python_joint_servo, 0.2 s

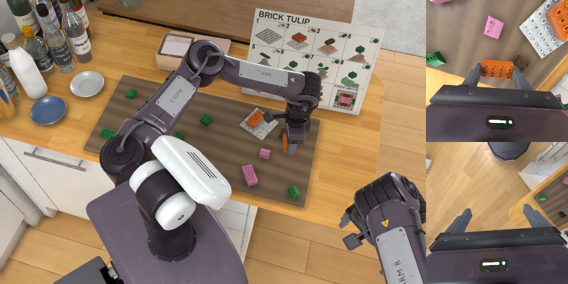R joints -23 146 46 119 -66 46 163, 407 -176 323, 0 0 -100, 0 100 0, 110. L joints 97 29 -118 71 -69 14 99, 582 219 67, -1 0 -100, 56 83 0, 62. Torso joints 830. Base. Camera -20 -232 1176, 30 45 -84, 83 -56 0
right.servo_j([-0.396, 2.547, 0.799, 2.076, -1.154, 0.798, 2.847])
right.gripper.move(0.110)
left.servo_j([1.701, 0.501, -2.061, 1.232, -1.204, 0.247, 1.728])
left.gripper.move(0.062)
torso.move(0.830)
base.move(0.000, 0.000, 0.000)

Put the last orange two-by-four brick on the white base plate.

left.servo_j([1.750, 0.599, -2.144, 1.260, -1.165, 0.280, 1.342])
left.gripper.move(0.052)
